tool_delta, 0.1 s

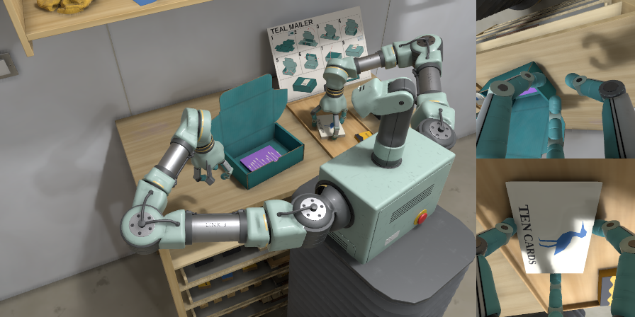R 287 1040 1267, 0 100 0, 92 0 -40, 97, tips 0 -59 147, 48 28 147, -47 27 147. L -112 886 890, 11 96 26, -79 24 -57, 31, tips 0 23 147, 20 -12 147, -20 -12 147. Base. Camera 1061, -4 68 73, 100 5 0

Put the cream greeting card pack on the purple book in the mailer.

R500500490500500500485t500515499i481488498m517489498 L500500500500500500499t500501500i500500500m500500500 B500500500
